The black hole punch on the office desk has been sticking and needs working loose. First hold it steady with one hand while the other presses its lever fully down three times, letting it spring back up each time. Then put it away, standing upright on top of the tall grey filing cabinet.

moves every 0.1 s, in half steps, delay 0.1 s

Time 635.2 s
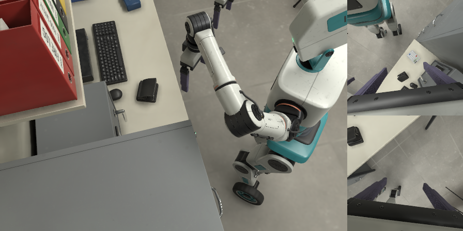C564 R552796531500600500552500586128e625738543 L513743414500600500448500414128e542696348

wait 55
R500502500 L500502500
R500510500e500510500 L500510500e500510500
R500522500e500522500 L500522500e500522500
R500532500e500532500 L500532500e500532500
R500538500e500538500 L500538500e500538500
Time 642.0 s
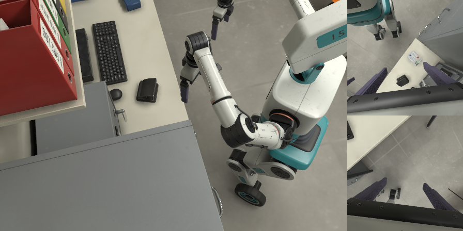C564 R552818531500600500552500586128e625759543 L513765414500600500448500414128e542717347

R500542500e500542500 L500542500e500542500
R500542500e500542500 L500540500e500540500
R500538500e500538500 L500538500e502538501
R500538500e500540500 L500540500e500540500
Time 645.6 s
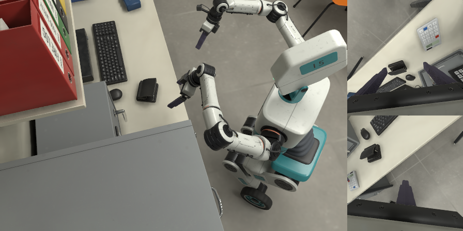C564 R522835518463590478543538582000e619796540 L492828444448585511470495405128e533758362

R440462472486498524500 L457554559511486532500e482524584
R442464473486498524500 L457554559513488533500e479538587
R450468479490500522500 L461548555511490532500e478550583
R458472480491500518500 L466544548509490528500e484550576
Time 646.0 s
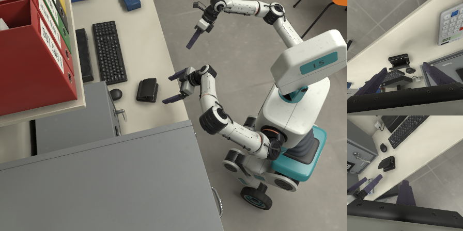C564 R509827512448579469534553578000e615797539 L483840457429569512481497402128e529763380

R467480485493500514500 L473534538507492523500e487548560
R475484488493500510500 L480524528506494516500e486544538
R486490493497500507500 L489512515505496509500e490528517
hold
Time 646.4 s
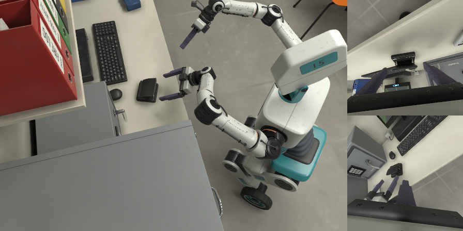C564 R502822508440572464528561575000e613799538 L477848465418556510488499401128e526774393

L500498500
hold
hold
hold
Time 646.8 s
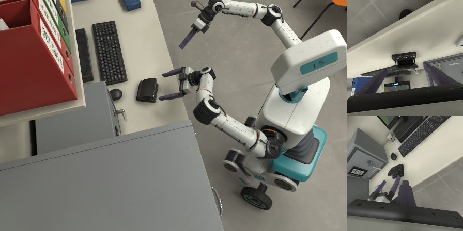C564 R501821508439571464527561574000e613799538 L476848466417555510488500401128e525775394

hold
hold
hold
hold
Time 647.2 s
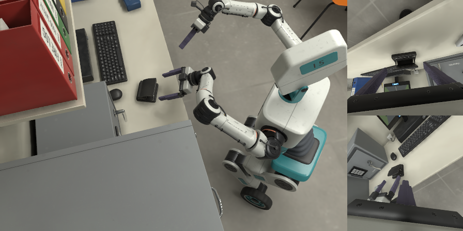C564 R501822508439571464527561574000e613799538 L476848466417555510488500401128e525775393

hold
hold
hold
hold
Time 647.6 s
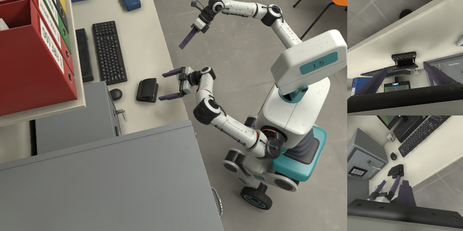C564 R501822508439571464527561574000e613799538 L476848466417555510488500401128e525775393

hold
hold
hold
hold
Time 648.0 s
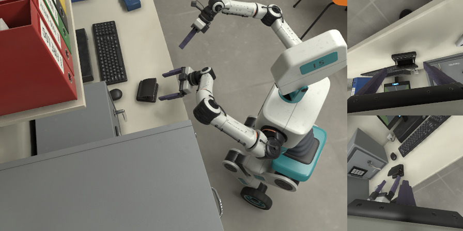C564 R501822508439571464527561574000e613799538 L476848466417555510488500401128e525775393

hold
hold
hold
hold
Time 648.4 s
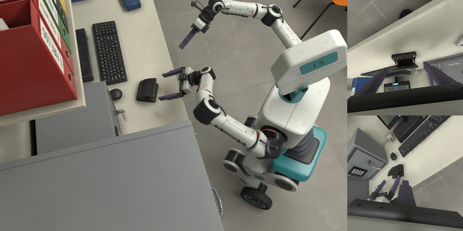C564 R501822508439571464527561574000e613799538 L476848466417555510488500401128e525775393

hold
hold
hold
hold
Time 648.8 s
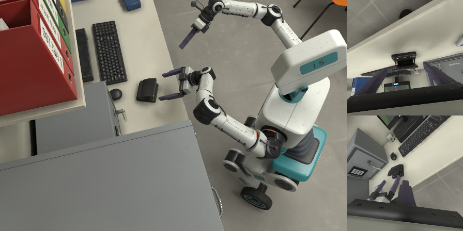C564 R501822508439571464527561574000e613799538 L476848466417555510488500401128e525775393

hold
hold
hold
hold
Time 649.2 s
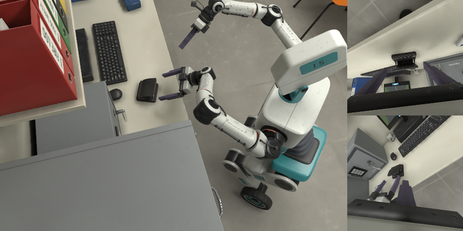C564 R501822508439571464527561574000e613799538 L476848466417555510488500401128e525775393

hold
hold
hold
hold
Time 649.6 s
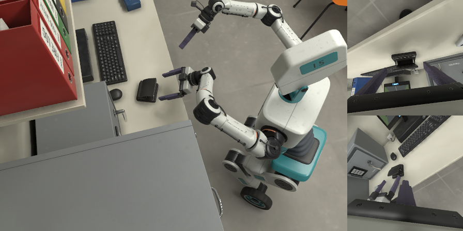C564 R501822508439571464527561574000e613799538 L476848466417555510488500401128e525775393

hold
hold
hold
hold
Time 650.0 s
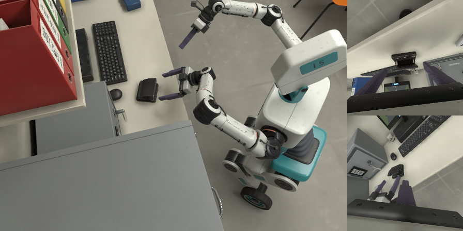C564 R501822508439571464527561574000e613799538 L476848466417555510488500401128e525775393

hold
hold
hold
hold
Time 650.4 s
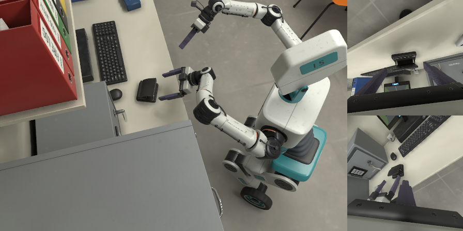C564 R501822508439571464527561574000e613799538 L476848466417555510488500401128e525775393

hold
hold
hold
hold
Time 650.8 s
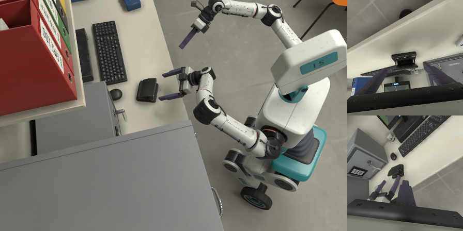C564 R501822508439571464527561574000e613799538 L476848466417555510488500401128e525775393

hold
hold
hold
hold
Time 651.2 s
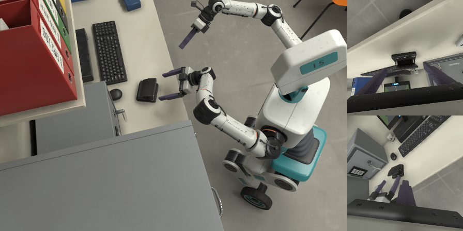C564 R501822508439571464527561574000e613799538 L476848466417555510488500401128e525775393

hold
hold
hold
hold
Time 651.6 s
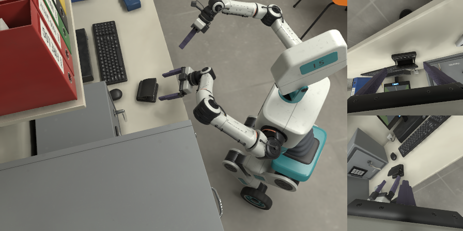C564 R501822508439571464527561574000e613799538 L476848466417555510488500401128e525775393

hold
L477518502501500507500e490522506
L455536505502500514500e478552509
L444548507501500516500e479560517
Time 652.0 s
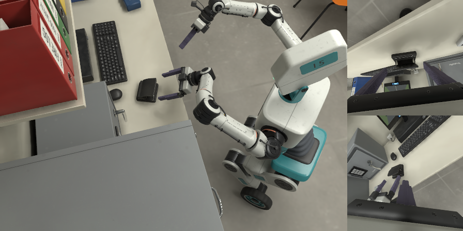C564 R501821508439570464527561574000e613799538 L475849466416553510488500401128e525777394

L444546507501500516500e486554520
L452540508502500514500e492544521
L460536505503500512500
L470526503501502512500
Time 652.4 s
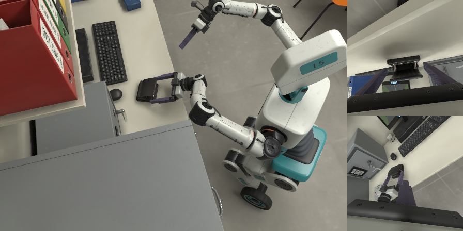C564 R501822508439571464527561574000e613799538 L463859467410543510489500401128e521788398

L479518503501502507500
L488510501
hold
hold
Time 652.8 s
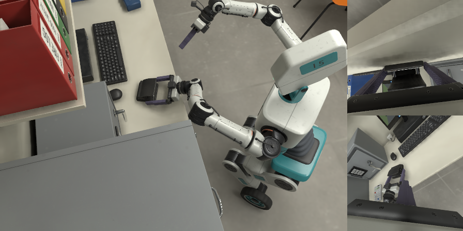C564 R501822508439571464527561574000e613799538 L458863468408538511488500401128e521793400

hold
hold
hold
hold
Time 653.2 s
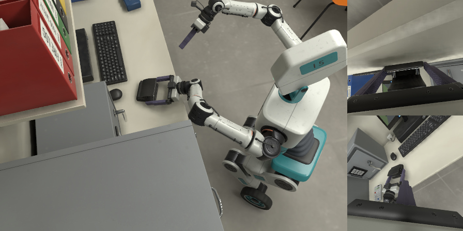C564 R501822508439571464527561574000e613799538 L458863468408538511488500401128e521793400

hold
hold
hold
hold
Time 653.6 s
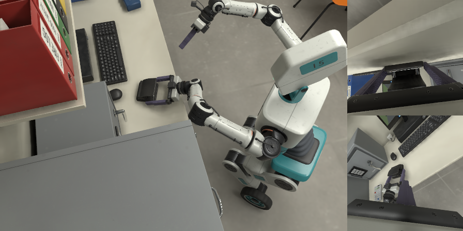C564 R501822508439571464527561574000e613799538 L458863468408538511488500401128e521793400

hold
hold
hold
hold
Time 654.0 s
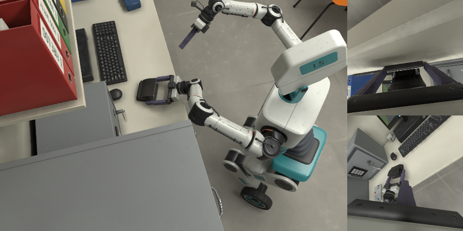C564 R501822508439571464527561574000e613799538 L458863468408538511488500401128e521793400

hold
hold
hold
hold
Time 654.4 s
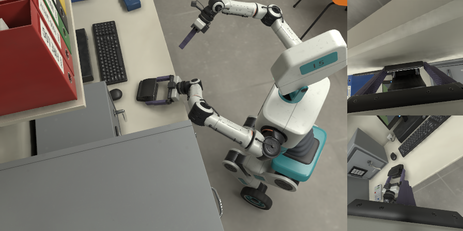C564 R501822508439571464527561574000e613799538 L458863468408538511488500401128e521793400

hold
hold
hold
hold
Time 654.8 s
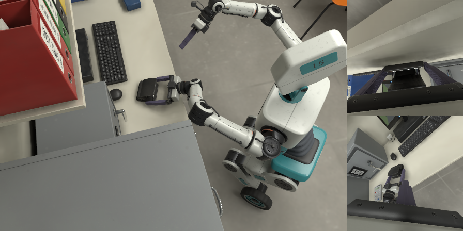C564 R501822508439571464527561574000e613799538 L458863468408538511488500401128e521793400

hold
hold
hold
hold
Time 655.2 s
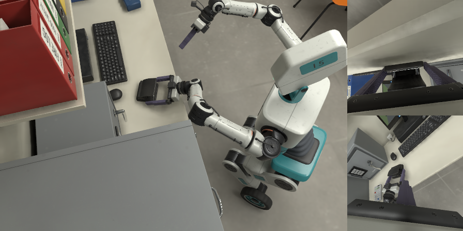C564 R501822508439571464527561574000e613799538 L458863468408538511488500401128e521793400

hold
hold
hold
hold
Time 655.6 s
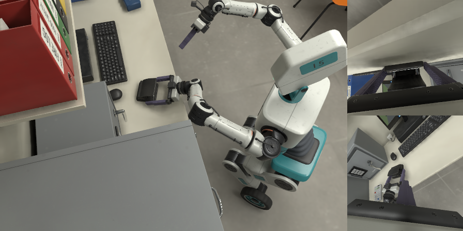C564 R501822508439571464527561574000e613799538 L458863468408538511488500401128e521793400

hold
hold
hold
hold
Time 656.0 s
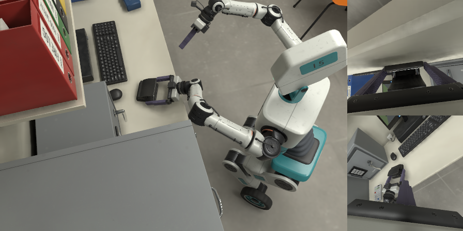C564 R501822508439571464527561574000e613799538 L458863468408538511488500401128e521793400

hold
hold
hold
hold
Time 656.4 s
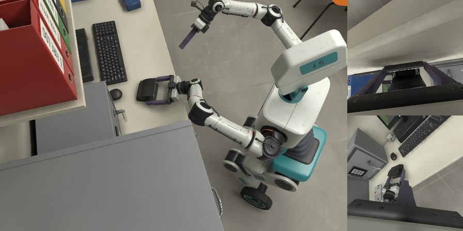C564 R501822508439571464527561574000e613799538 L458863468408538511488500401128e521793400

hold
hold
hold
hold
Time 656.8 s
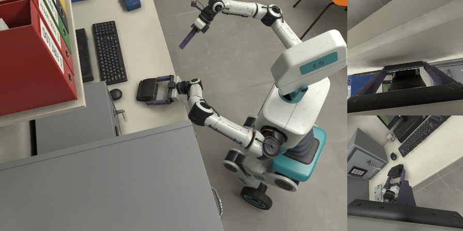C564 R501822508439571464527561574000e613799538 L458863468408538511488500401128e521793400

hold
hold
hold
hold
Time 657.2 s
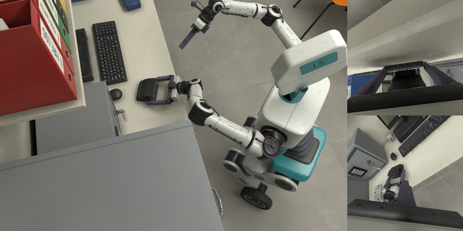C564 R501822508439571464527561574000e613799538 L458863468408538511488500401128e521793400

hold
hold
hold
L500500500499500502460
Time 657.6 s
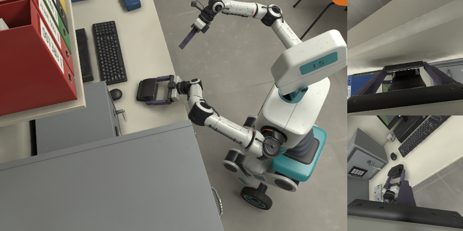C564 R501822508439571464527561574000e613799538 L458863468408538511488500401128e521793400

L500500500499500502460
L500500500500500500460
hold
L500500500500500500460
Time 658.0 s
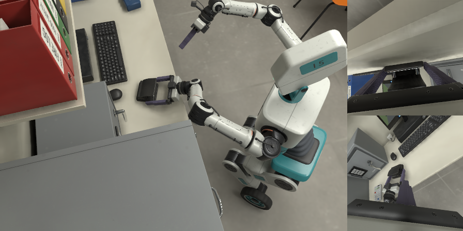C564 R501822508439571464527561574000e613799538 L458863468408537511488500401122e521793400

L500500500500500500490
L500500500500500500490
L500500500500500500490
hold
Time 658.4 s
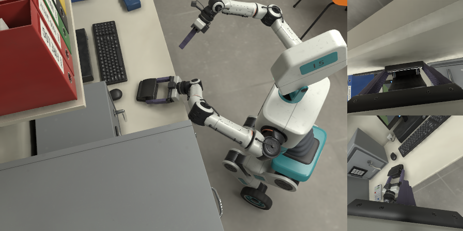C564 R501822508439571464527561574000e613799538 L458863468408537511488500401114e521793400

hold
hold
hold
hold
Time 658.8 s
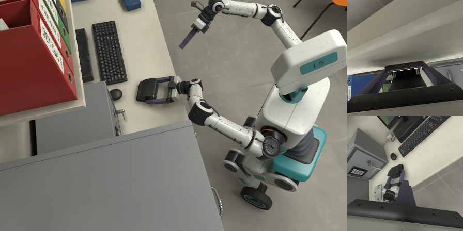C564 R501822508439571464527561574000e613799538 L458863468408537511488500401114e521793400

hold
hold
hold
hold
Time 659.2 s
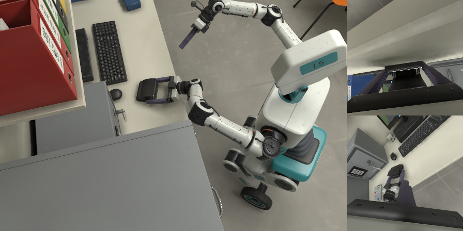C564 R501822508439571464527561574000e613799538 L458863468408537511488500401114e521793400

hold
hold
hold
R481506480
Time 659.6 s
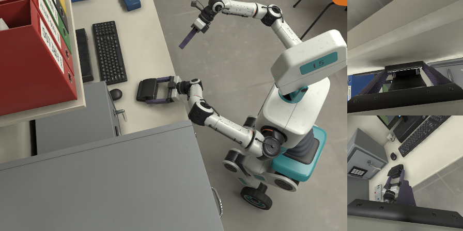C564 R501822508439571464527561574000e613799538 L458863468408537511488500401114e521793400

R462512460
R445518443
R437518437
R431520432500500500500
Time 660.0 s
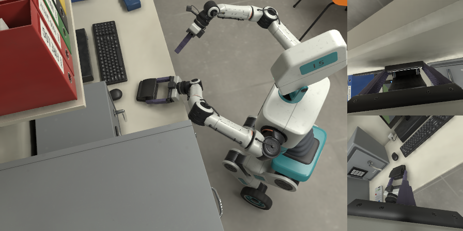C564 R494824500439571464527561574000e606799533 L458863468408537511488500401114e521793400

R431520432
R431522432
R431524432
R434538438
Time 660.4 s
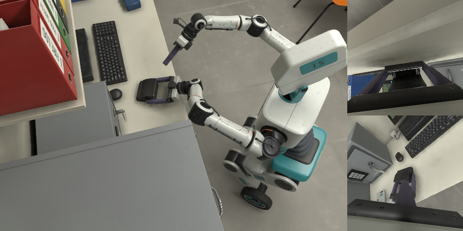C564 R479828485440571463527561574000e592800520 L458863468408537511488500401114e521793400

R441552448
R452562462
R465562477
R480554491
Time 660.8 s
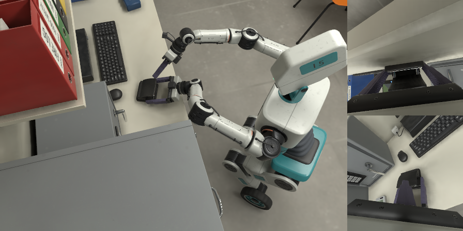C564 R467839473440571463527561574000e581804504 L458863468408537511488500401114e521793400

R493542497
R499538502
R499542502
R499550502
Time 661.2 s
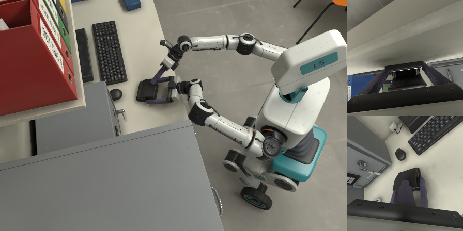C564 R464848472439570464526561574000e580809502 L458863468408538511488500401114e521793400

R496550503
R494542504
hold
hold
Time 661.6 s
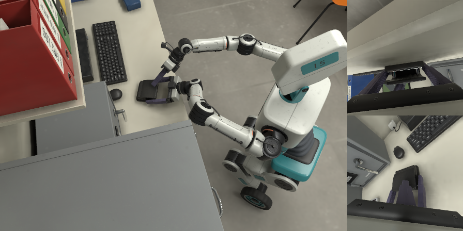C564 R465852472439570463526562574000e580811503 L458863468408537511488500401114e521794400

hold
hold
hold
hold
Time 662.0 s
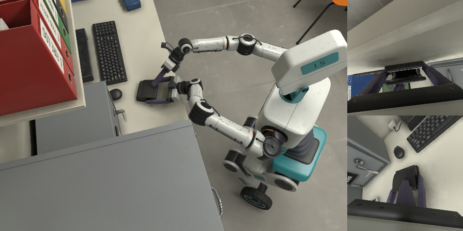C564 R465852472439569462526563574000e580812503 L458863468408537511488500401114e521794400

hold
hold
hold
hold
